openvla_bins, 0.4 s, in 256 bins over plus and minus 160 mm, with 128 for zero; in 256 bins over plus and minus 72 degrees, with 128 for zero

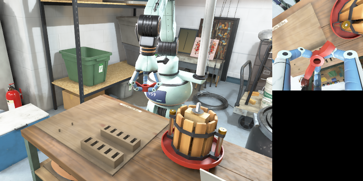R 36 -1 813, -4 91 40, -3 40 -92, 28, tips 0 -23 132, 19 11 132, -18 10 132. Base. Camera 549, 4 -92 -39

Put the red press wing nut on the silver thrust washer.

203 127 80 129 81 107 25 128 128 128 129 127 128 128 128 128 128 128 128
